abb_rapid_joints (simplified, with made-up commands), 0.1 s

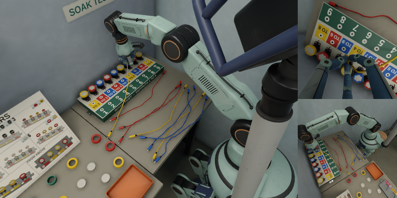R joints 3 44 48 -10 80 -90, 619 -78 111, -6 -18 -98, 1 98 -18, 4, tips 0 -8 145, 11 6 146, -9 6 145. Torso joints 169. Base. Camera -1 489 781, 43 -49 -76, -77 -64 -3
MoveAbsJ [2.9,44.0,47.8,-10.2,80.5,-90.2], v10, fine, tool0;
g_MoveTo 4.1;
Set_thumb [0.0,-7.5,145.2];
Set_index [10.8,5.6,145.8];
Set_middle [-9.0,5.5,145.1];
Set_torso [168.5];
Set_base [0.0,0.0,0.0];

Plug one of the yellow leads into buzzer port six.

MoveAbsJ [6.1,45.6,44.6,0.0,82.9,-95.7], v500, fine, tool0;
g_MoveTo 28.3;
Set_thumb [0.0,15.4,130.2];
Set_index [-23.6,-11.2,116.3];
Set_middle [24.0,-9.5,117.1];
Set_base [0.1,0.0,0.0];
